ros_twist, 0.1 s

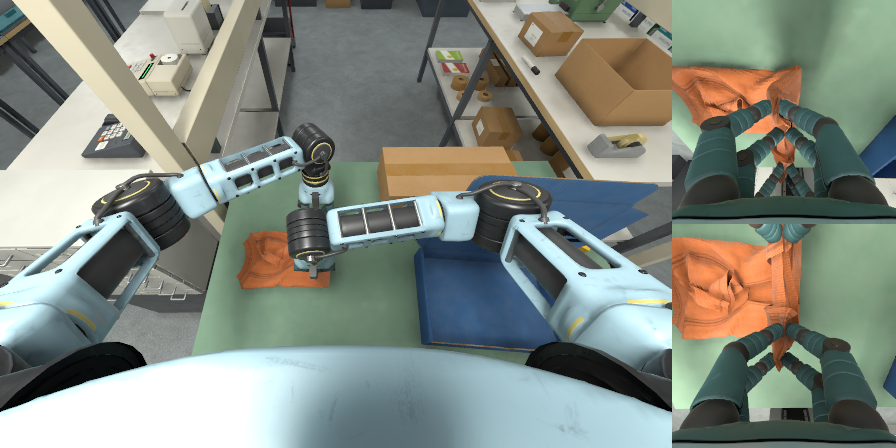R 337 44 132, 17 0 -99, 1 -100 0, 0, tips 18 -7 132, 19 9 132, -19 3 130, -19 -15 130. L 460 46 131, -17 0 -98, 0 -100 0, 1, tips 18 -1 130, 19 -18 129, -19 -7 132, -19 9 132. Base. Head 0 60. Camera 121 1 695, 50 0 -87, 0 -100 0

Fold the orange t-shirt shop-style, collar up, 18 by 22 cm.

right_twist: {linear: {x: -0.001, y: -0.004, z: 0.000}, angular: {x: 0.00, y: 0.00, z: 0.00}}
right_gripper: {position: 0.000}
right_thumb: {thumb_x: 0.000, thumb_y: 0.000, thumb_z: 0.000}
right_index: {index_x: 0.000, index_y: 0.000, index_z: 0.000}
right_middle: {middle_x: 0.000, middle_y: 0.000, middle_z: 0.000}
right_ring: {ring_x: 0.000, ring_y: 0.000, ring_z: 0.000}
left_twist: {linear: {x: -0.001, y: -0.004, z: 0.001}, angular: {x: 0.00, y: 0.00, z: 0.00}}
left_gripper: {position: 0.000}
left_thumb: {thumb_x: 0.000, thumb_y: 0.000, thumb_z: 0.000}
left_index: {index_x: 0.000, index_y: 0.000, index_z: 0.000}
left_middle: {middle_x: 0.000, middle_y: 0.000, middle_z: 0.000}
left_ring: {ring_x: 0.000, ring_y: 0.000, ring_z: 0.000}
cmd_vel: {linear: {x: 0.001, y: 0.046}, angular: {z: 0.00}}
head: {pan: 0.00, tilt: 0.00}
